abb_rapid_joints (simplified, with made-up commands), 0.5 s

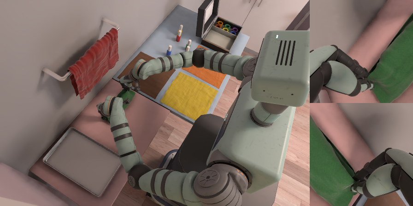R joints 55 32 -52 85 61 -86 73, 560 -101 45, -14 -2 -99, 98 14 -14, 0, tips 11 32 105, 18 41 105, 3 44 106. L joints 45 14 -28 82 47 -99 61, 563 79 44, -14 2 -99, -98 13 14, 0, tips 14 -29 105, 18 -42 106, 3 -40 105. Torso joints 268. Base. Camera 219 419 969, 16 -49 -86, -87 -48 11
T_ROB_R: MoveAbsJ [55.0,32.4,-51.6,84.9,61.5,-85.9,72.6], v10, fine, tool0;
T_ROB_R: g_MoveTo 0.0;
T_ROB_R: Set_thumb [10.9,32.0,104.6];
T_ROB_R: Set_index [18.2,41.3,105.2];
T_ROB_R: Set_middle [3.3,43.7,105.8];
T_ROB_L: MoveAbsJ [44.8,13.8,-27.6,81.6,46.9,-98.9,60.7], v10, fine, tool0;
T_ROB_L: g_MoveTo 0.0;
T_ROB_L: Set_thumb [13.8,-29.5,105.0];
T_ROB_L: Set_index [18.4,-42.2,105.5];
T_ROB_L: Set_middle [3.2,-39.9,104.8];
Set_torso [268.3];
Set_base [0.0,0.0,0.0];

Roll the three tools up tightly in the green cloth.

T_ROB_R: MoveAbsJ [54.4,33.9,-51.2,89.6,62.8,-89.3,75.7], v40, fine, tool0;
T_ROB_R: Set_thumb [19.3,73.3,76.7];
T_ROB_R: Set_index [14.3,14.5,87.6];
T_ROB_R: Set_middle [4.7,28.0,96.1];
T_ROB_L: MoveAbsJ [43.2,13.8,-26.9,86.6,48.2,-103.8,63.1], v40, fine, tool0;
T_ROB_L: Set_thumb [19.4,-72.1,77.5];
T_ROB_L: Set_index [13.2,-12.8,86.4];
T_ROB_L: Set_middle [5.0,-26.4,95.4];
